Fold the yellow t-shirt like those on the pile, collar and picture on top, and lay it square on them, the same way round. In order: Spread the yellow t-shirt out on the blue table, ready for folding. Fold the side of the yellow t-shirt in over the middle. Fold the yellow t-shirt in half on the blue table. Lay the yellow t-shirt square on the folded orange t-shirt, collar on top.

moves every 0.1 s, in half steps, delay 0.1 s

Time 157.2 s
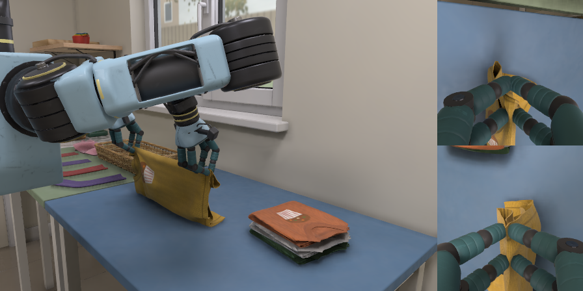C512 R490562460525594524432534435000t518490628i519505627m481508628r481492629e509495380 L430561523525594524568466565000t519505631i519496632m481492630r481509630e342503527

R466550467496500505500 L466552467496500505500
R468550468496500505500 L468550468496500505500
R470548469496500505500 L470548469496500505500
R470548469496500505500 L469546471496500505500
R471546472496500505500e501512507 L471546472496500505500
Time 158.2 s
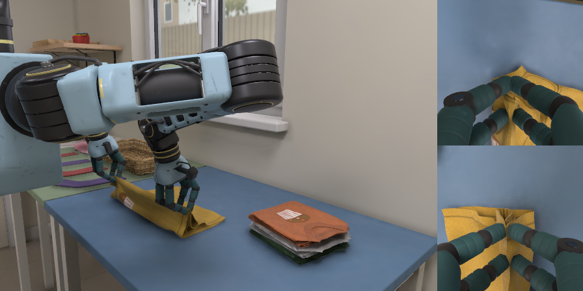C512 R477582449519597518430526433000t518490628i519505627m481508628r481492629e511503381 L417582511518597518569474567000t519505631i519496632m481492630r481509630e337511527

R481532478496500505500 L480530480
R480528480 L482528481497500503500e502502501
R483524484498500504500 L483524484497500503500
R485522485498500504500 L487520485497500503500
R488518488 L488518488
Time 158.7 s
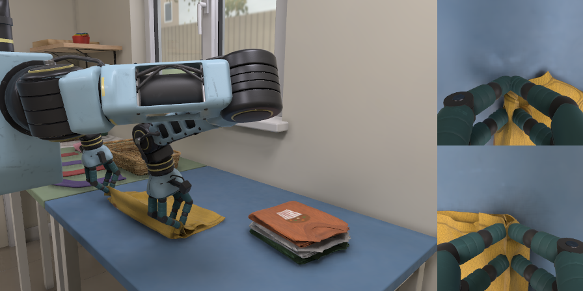C512 R474588445516598516430522432000t518490628i519505627m481508628r481492629e511506382 L414588507516597515570478568000t519505631i519496632m481492630r481509630e337512526

R491514490497500501500 L491514490499502502500
R492510492 L492510492
R496506494 L494506493499500502500
R497504497
hold
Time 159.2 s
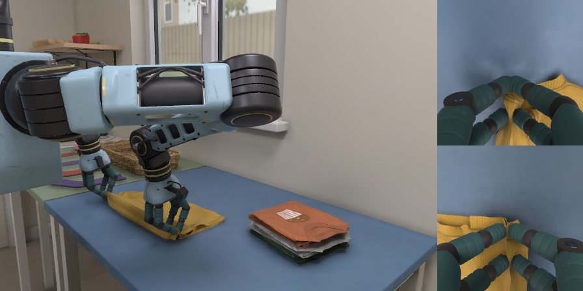C512 R472590444515598514430521432000t518490628i519505627m481508628r481492629e511507383 L412590506515598515570479568000t519505631i519496632m481492630r481509630e337513526

hold
hold
hold
hold
hold
R498500499
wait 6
R499498497499500502500 L497500497
R495500496498500504500 L495500496499500502500
R492500492498500505500 L492500492496500505500
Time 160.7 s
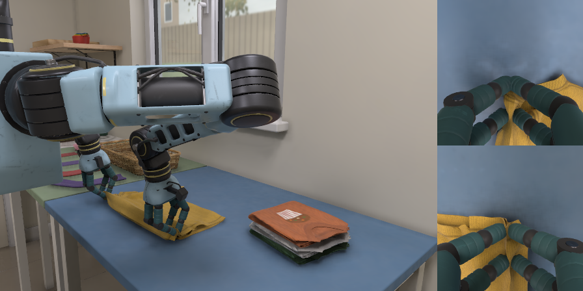C512 R472590444515598514430520432000t518490628i519505627m481508628r481492629e511507383 L412590506515598515570479568000t519505631i519496632m481492630r481509630e337513526

R490500489496500505500 L490500489495500506500
R487500485493500506500 L487502485493500506500
R485502485492500508500 L485502485492500508500
R483502484492500508500 L483502484492500508500
R483502484492500508500 L483502484492500508500
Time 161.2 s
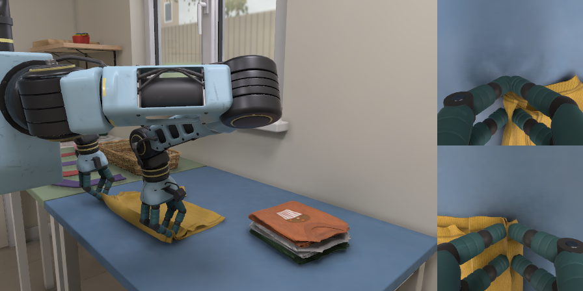C512 R469591441510599510429514431000t518490628i519506627m481508628r481492629e511508383 L409591503510599510571486569000t519505631i519496632m481492630r481509630e337513526

R485502485492500508500 L483502484492500508500
R487502485494500508500 L485502485494500508500
R490502489m500475485 L490500489495500506500
R491500490497500503500 L493500490i500534476r500471482
Lt500484491i500526483m500522488r500477488
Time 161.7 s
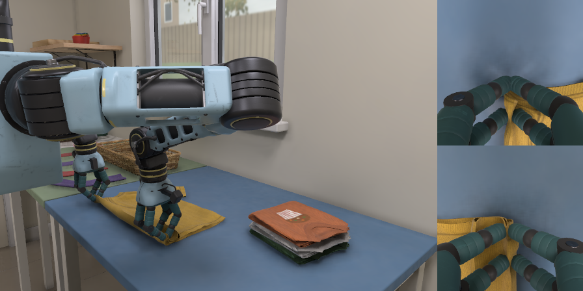C512 R467591438505600506428508431000t518490628i519506627m481508628r481492629e511508382 L407591501505600505571492570000t519505631i519496632m481492630r481509630e337513526

R495498496497500501500t500515493i500479488m500476486r500524485 L495498496t500497497i500507494m500508497r500492497
Rt500513494i500481490m500478488r500522487 Lt500506500i500494499m500497501r500502501
R499496497t500513495i500483491m500479489r500521489 L497496497499500502500t500506500i500492499m500496501r500504501
R499496497t500509497i500488495m500485493r500515493 L497496497t500507500i500491500m500493501r500506501
R499496497t501500500i500501500m500498499r500502499 Lt500506500i500492500m500493500r500507500
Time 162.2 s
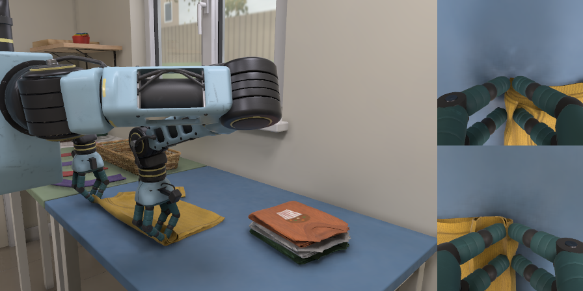C512 R466591438505600504428507430000t518490629i519506628m481508629r481492629e511508383 L406591500505600505571493570004t519511631i519491631m481489631r481511631e337513526

R497496497499500502500t500494502i500510503m500507502r500493502 L499496497t500505500i500494500r500505500
Rt500491502i500514503m500512502r500489502 L499496497t500505500i500494500m500495500r500505500
R497496497t500491502i500514503m500513502r500487502 L497496497
Rt500493501 L497496497497502501500t500505500i500495500m500496500r500504500
Rr500495500 L496496498
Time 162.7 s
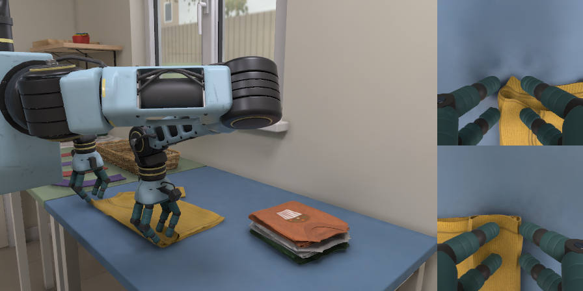C512 R466590438504600504428506430023t518480631i519519631m481520631r481480631e511508382 L406590500504600504572494569021t519519631i519482631m481481631r481519631e336513526

R499496497i500502500m500502500 L498494499i500497500
R499492497499500502500 L500492500
R500488500i500501500e501486498 L501488498m500499500r500501500
R502480501 L502480501499500502500
R503472503497500501500 L504472502t500501500i500499500m500499500r500501500
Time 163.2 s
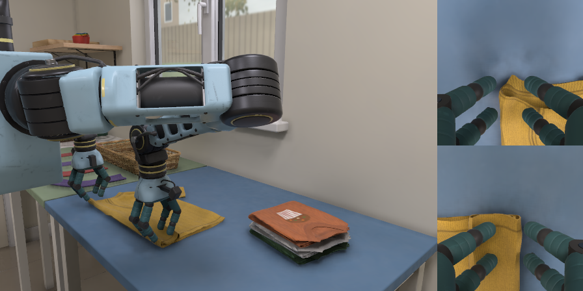C512 R466588438503600504428505430027t518479631i519521631m481522631r481479631e511506382 L406588500504600503572495569026t519521631i519479631m481479631r481521631e336512526

R503464503 L503464503497500503500
R505460504497500503500t500499500i500501500m500501500r500499500 L505460504m500499500r500501500
R505456502 L506456505497498503500
R505456504498500504500 L505456502t500501500i500499500m500499500r500501500
R505460504498500504500 L505458502498500504500
